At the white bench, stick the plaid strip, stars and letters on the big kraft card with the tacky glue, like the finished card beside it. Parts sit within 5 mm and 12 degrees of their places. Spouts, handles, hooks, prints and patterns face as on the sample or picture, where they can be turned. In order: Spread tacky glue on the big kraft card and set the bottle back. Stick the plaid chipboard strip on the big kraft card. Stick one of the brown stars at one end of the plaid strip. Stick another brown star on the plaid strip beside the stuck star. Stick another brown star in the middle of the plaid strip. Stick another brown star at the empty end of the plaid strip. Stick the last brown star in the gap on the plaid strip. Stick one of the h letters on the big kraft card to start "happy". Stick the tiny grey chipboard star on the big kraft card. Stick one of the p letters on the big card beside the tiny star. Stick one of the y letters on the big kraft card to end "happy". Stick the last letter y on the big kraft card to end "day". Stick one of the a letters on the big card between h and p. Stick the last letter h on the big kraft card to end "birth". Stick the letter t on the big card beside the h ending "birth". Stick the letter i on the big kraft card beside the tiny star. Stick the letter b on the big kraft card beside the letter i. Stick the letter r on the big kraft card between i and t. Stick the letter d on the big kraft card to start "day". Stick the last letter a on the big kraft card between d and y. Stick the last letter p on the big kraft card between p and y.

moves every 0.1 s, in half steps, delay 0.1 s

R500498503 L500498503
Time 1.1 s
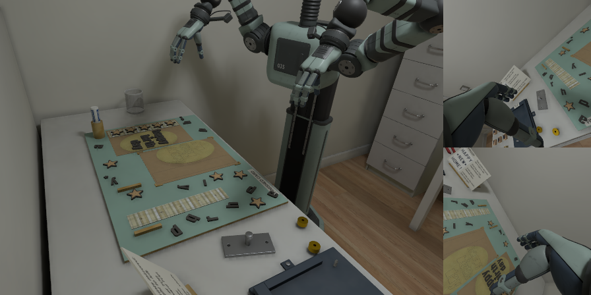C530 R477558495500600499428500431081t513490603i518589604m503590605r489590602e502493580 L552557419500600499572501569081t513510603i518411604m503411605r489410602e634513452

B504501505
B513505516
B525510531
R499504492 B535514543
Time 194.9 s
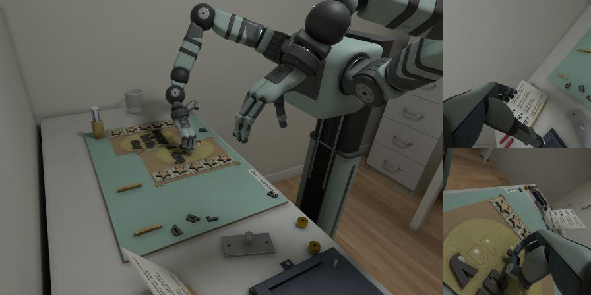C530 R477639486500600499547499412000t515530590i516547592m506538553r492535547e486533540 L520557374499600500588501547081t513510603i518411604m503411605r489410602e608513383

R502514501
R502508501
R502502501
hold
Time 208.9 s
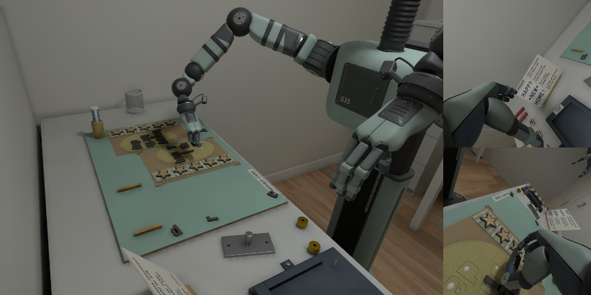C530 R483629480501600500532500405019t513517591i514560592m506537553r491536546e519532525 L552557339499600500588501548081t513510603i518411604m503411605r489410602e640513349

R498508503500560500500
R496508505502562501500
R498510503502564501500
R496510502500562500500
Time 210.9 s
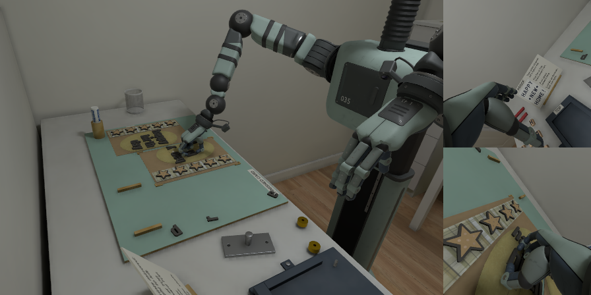C530 R479641481499600499412499453019t514517591i514560592m506537553r491536546e520535531 L552557339499600500588501548081t513510603i518411604m503411605r489410602e640513349

Rt499500500i500499500
Rt500499500i500501500
hold
Rt500498500i500502500
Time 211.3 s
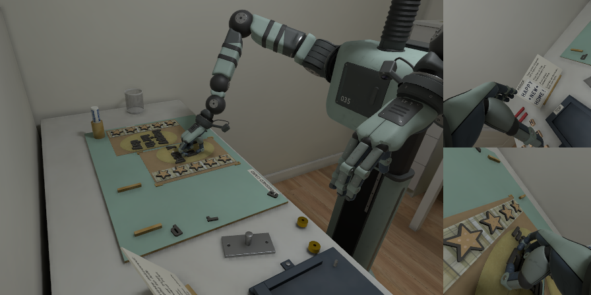C530 R479641481500600500412499453020t514516591i514561592m506537553r491536546e520535531 L552557339499600500588501548081t513510603i518411604m503411605r489410602e640513349

Ri500502500
Rt499495500i499505500
Rt499497500i499505500m500500502r500499502
Rm500500505r500499504
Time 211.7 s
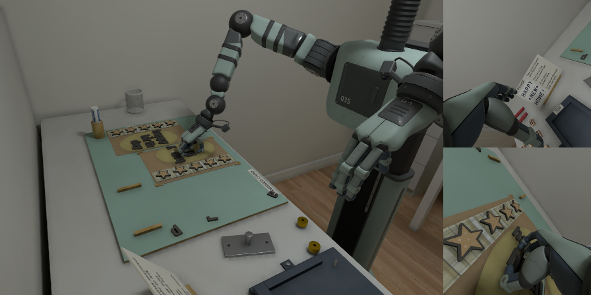C530 R479641481500600500412499453025t514513591i513564592m506537553r491536546e520535531 L552557339500600500588501548081t513510603i518411604m503411605r489410602e640513349

Ri500501500r500499504
R503492500m500500505r500499505
R501482498m500500504r500499505
R505478486500502500500m500499504
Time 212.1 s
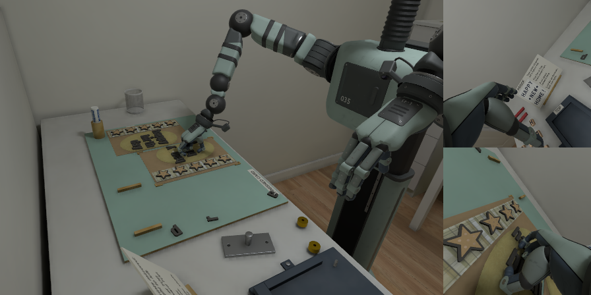C530 R479639481500600500412499453027t513512591i513566592m506537560r491534553e521534531 L552557339500600500588501548081t513510603i518411604m503411605r489410602e640513349

R511482463500504500500
R518490436500504500500r501500501
R525496414500506500500
R528498401500508500500e477502405
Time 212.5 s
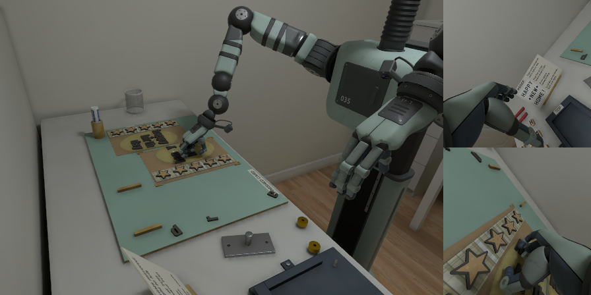C530 R482637468500600499410499456027t513512591i513566592m506536562r492534555e518532520 L552557339500600499588501548081t513510603i518411604m503411605r489410602e640513349

R530498395500508500500
R530498395500508500500
R529496396500510500500
R530498395500510500500
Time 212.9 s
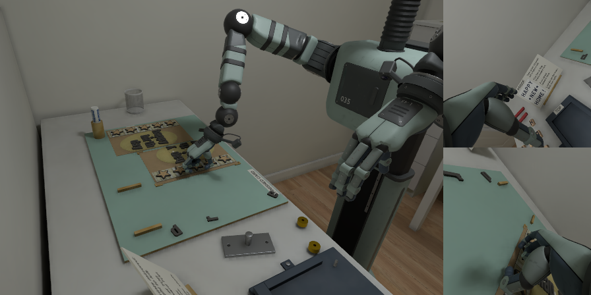C530 R489637445500600500408500462027t513512591i513566592m506536562r492534555e516532496 L552557339500600500588501548081t513510603i518411604m503411605r489410602e640513349

R530498392500508500500
R529498396500508500500
R528498398499508502500
R525498404499508502500e529532416
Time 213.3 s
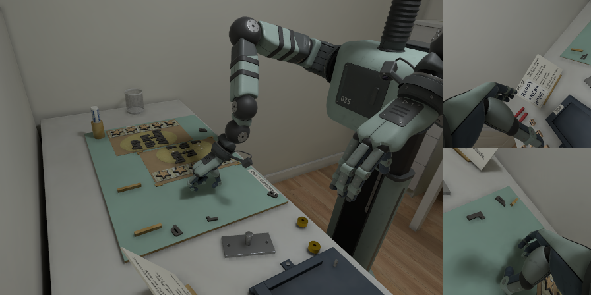C530 R495637421500600500405500468027t513512591i513566592m506536562r492534555e521536473 L552557339499600500588501548081t513510603i518411604m503411605r489410602e640513349

R524498415500508500500
R520498435500506500500
R515498451
R511498466500502500500
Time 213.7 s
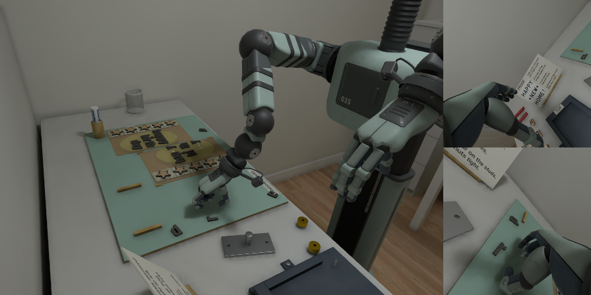C530 R499637405500600500404500472027t513512591i513566592m506536562r492534555e527541460 L552557339499600500588501548081t513510603i518411604m503411605r489410602e640513349

R506498479
R504498488
hold
hold
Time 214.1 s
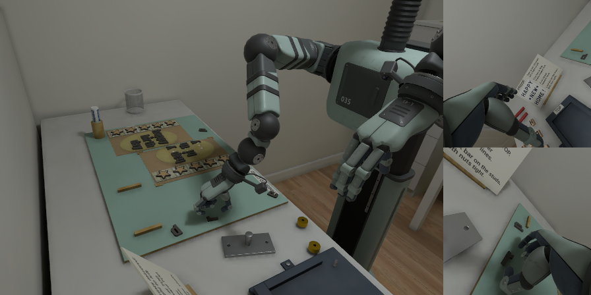C530 R500636402500600500404500473027t513512591i513566592m506536562r492534555e529542457 L552557339499600500588501548081t513510603i518411604m503411605r489410602e640513349

hold
hold
hold
R499498504
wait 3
R500510503t500502499
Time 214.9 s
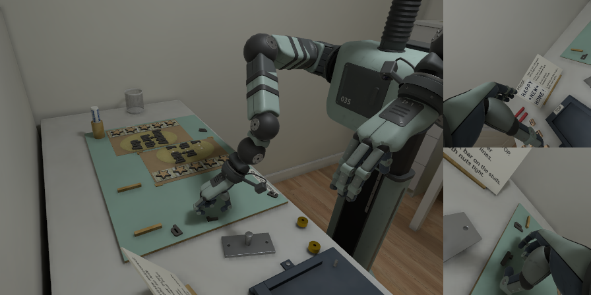C530 R500636402500600500404500473027t513512591i513566592m506536562r492534555e529542458 L552557339499600500588501548081t513510603i518411604m503411605r489410602e640513349

R500520503t501506499i501494499m500500499
R502524504t500501500i500498500m499500500
R500520503499502502500t500504500i500496499
R500516503t500499500i500501500m500500501
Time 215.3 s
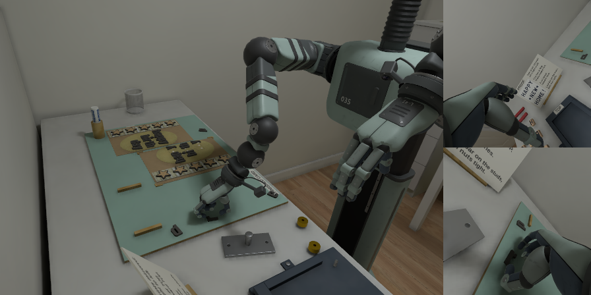C530 R500640402500600500404500473021t513515590i514563591m505536562r492534555e529544457 L552557339499600500588501548081t513510603i518411604m503411605r489410602e640513349

R500510503
hold
R502502504
Ri500501501
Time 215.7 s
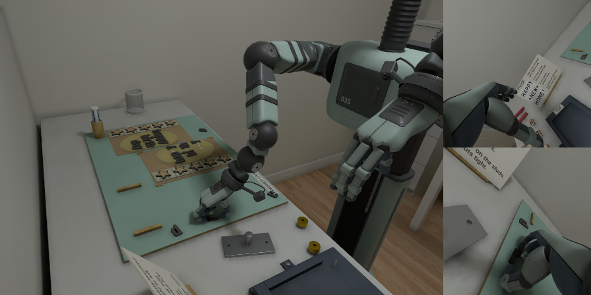C530 R499642402499600499404499474022t513515590i514563591m505536563r492534555e529547456 L552557339499600500588501548081t513510603i518411604m503411605r489410602e640513349

hold
Rt500501500i500499501
Rt500504500i500496501
hold
Rt500504500i500495500
R503502502t501503500i501495500
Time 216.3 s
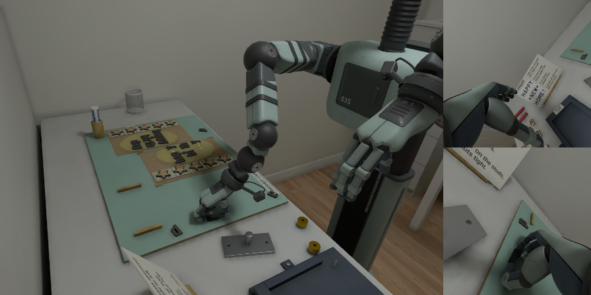C530 R499642402499600499404499474017t514518590i514560591m505536563r492534555e529547456 L552557339499600500588501548081t513510603i518411604m503411605r489410602e640513349

Ri501495500
Rt500499500i500499500
Rt500501499i500498499m500500498r500500499
Rt500505498i501496498m500500497r500500497
Ri501495498
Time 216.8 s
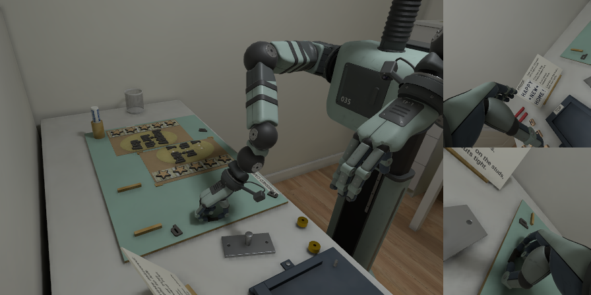C530 R499643402499600499404499474015t514519590i514558591m505536562r492534555e529547456 L552557339499600500588501548081t513510603i518411604m503411605r489410602e640513349

Rt500506499i501494499m500500497
R502494504m500500497r500500498
R500488503r500500498
R500480503t500506498i501493498m500500497r500500498
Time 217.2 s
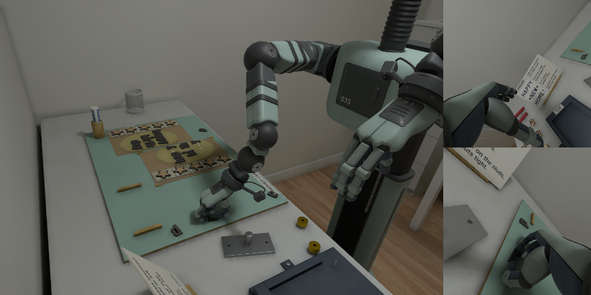C530 R500642402499600500404499473014t514520591i514558591m505536558r492534551e529546456 L552557339499600500588501548081t513510603i518411604m503411605r489410602e640513349

R500474503t500507498r500500498
R500474503
R500482503i501492497m500500498r500501498
R500490503
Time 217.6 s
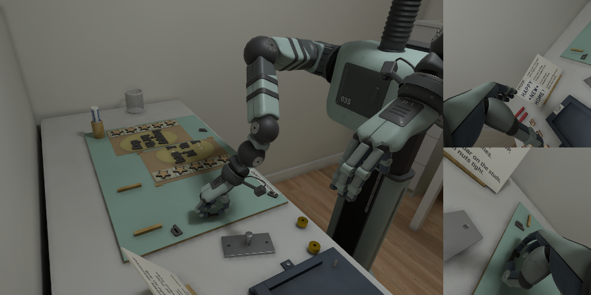C530 R500638402499600500404499474014t514520591i514558592m505536555r492534549e529543457 L552557339499600500588501548081t513510603i518411604m503411605r489410602e640513349

hold
Rm500501499r499501499
hold
R501500506
R498498519498498499500
